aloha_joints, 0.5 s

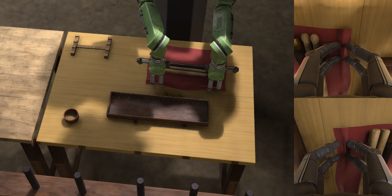R joints -19 2 27 62 144 110 -17, 486 -59 15, 1 0 -100, -100 0 -1, 12, tips 18 -14 146, 18 14 146, -18 15 146, -18 -15 146. L joints -1 -7 39 57 146 108 -34, 486 190 15, 1 -1 -100, 100 0 1, 11, tips 18 13 146, 18 -14 146, -18 -14 146, -18 13 146. Torso joints 748. Base. Camera 1654 54 1589, -56 -8 -83, -13 99 -1
[-0.016, -0.125, 0.687, 1.003, 2.540, 1.893, -0.593, 0.09, 0.018, 0.013, 0.146, 0.018, -0.014, 0.146, -0.018, -0.014, 0.146, -0.018, 0.013, 0.146, -0.327, 0.043, 0.468, 1.076, 2.520, 1.924, -0.293, 0.10, 0.018, -0.014, 0.146, 0.018, 0.014, 0.146, -0.018, 0.015, 0.146, -0.018, -0.015, 0.146, 0.748, 0.000, 0.000, 0.000]

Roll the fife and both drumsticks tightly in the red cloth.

[-0.016, -0.153, 0.695, 1.022, 2.538, 1.896, -0.595, 0.00, 0.018, 0.007, 0.146, 0.018, -0.008, 0.146, -0.018, -0.005, 0.146, -0.018, 0.006, 0.147, -0.332, 0.015, 0.477, 1.097, 2.516, 1.933, -0.292, 0.00, 0.018, -0.005, 0.147, 0.018, 0.007, 0.147, -0.018, 0.006, 0.147, -0.018, -0.006, 0.147, 0.748, 0.000, 0.000, 0.000]
